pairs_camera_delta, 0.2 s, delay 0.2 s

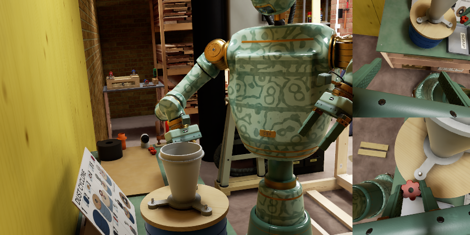R 52 151 1098, 31 93 -18, -85 19 -49, 32. L 354 52 876, -55 82 16, -6 -23 97, 110. Base. Camera 1436, -6 -97 -24

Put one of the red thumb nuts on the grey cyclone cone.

R: position x=+27 y=+1 z=-18 rotation rx=+0.8 ry=+10.6 rz=+2.6 grip=-6 | L: position x=+0 y=+0 z=+0 | base forward=+0 left=+0 turn_left=+0.0
